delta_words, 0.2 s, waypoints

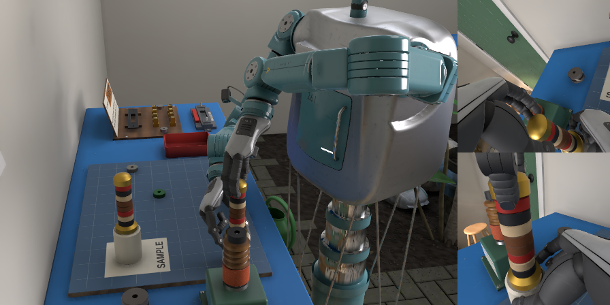R 20 618 892, 49 70 -52, -73 0 -69, 34, tips 15 13 124, 16 79 125, 7 45 63. L 26 487 889, -1 100 0, 35 0 94, 43, tips 15 -18 124, 24 -76 125, 6 -76 125. Base. Camera 696, 1 42 91, 100 -1 0

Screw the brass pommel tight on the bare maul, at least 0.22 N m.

R down 4 tipaway 0 close 15t499533492i502468492m500500500 L left 1 cw 1 close 7t500495500i500505500m500505500 B500500500
